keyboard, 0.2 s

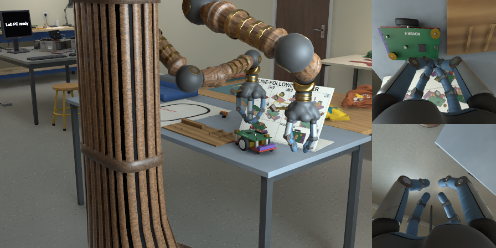R 429 567 1709, 0 100 0, 87 0 50, 38, tips 0 -29 179, 29 0 179, 0 29 179, -29 0 179. L 295 573 2130, 0 100 0, -98 0 21, 10, tips 0 15 179, 14 0 179, 0 -15 178, -15 0 178. Base. Camera 1467, 0 27 96, 100 1 0

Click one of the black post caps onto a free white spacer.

L> f8 w1 x10
